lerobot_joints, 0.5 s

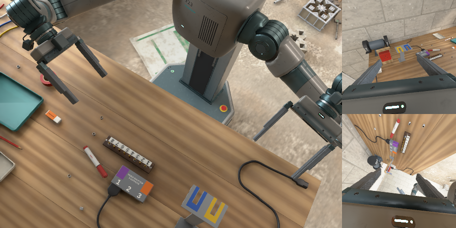R joints 68 34 -30 103 -74 87 -42, 590 -79 270, 4 84 -54, -95 -15 -29, 128. L joints 9 70 55 140 -90 95 32, 430 466 311, 87 -15 -47, -15 -99 4, 128. Torso joints 605. Base. Camera 827 339 1079, -37 -20 -91, -62 78 8
{"right_j1.pos": 68.3, "right_j2.pos": 34.1, "right_j3.pos": -30.0, "right_j4.pos": 103.3, "right_j5.pos": -74.2, "right_j6.pos": 86.7, "right_j7.pos": -41.6, "right_grip.pos": 100, "left_j1.pos": 9.4, "left_j2.pos": 69.7, "left_j3.pos": 54.5, "left_j4.pos": 139.8, "left_j5.pos": -90.4, "left_j6.pos": 95.3, "left_j7.pos": 31.6, "left_grip.pos": 100, "t1.pos": 604.7, "forward.pos": 0.0, "left.pos": 0.0, "turn_left.pos": 0.0}

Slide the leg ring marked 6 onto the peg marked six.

{"right_j1.pos": 68.5, "right_j2.pos": 33.9, "right_j3.pos": -30.1, "right_j4.pos": 103.5, "right_j5.pos": -74.3, "right_j6.pos": 86.7, "right_j7.pos": -41.3, "right_grip.pos": 100, "left_j1.pos": 9.4, "left_j2.pos": 69.3, "left_j3.pos": 54.9, "left_j4.pos": 139.6, "left_j5.pos": -90.4, "left_j6.pos": 95.7, "left_j7.pos": 31.2, "left_grip.pos": 100, "t1.pos": 604.7, "forward.pos": -1.3, "left.pos": 4.6, "turn_left.pos": 0.0}
